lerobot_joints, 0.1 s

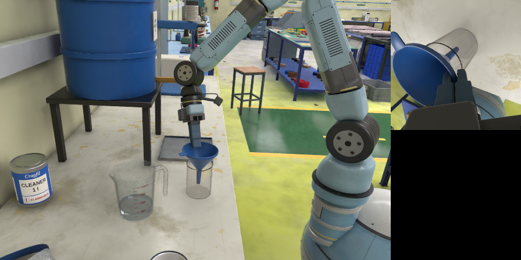R joints 35 21 29 120 15 53 -35, 649 -5 151, -14 39 -91, 29 -86 -42, 6. Camera 636 909 586, 2 -92 -39, -100 -3 3
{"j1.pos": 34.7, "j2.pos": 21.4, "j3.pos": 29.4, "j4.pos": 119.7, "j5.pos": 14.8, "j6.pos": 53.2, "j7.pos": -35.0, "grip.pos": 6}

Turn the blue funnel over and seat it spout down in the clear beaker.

{"j1.pos": 34.4, "j2.pos": 22.7, "j3.pos": 29.1, "j4.pos": 120.0, "j5.pos": 14.5, "j6.pos": 52.0, "j7.pos": -35.0, "grip.pos": 6}
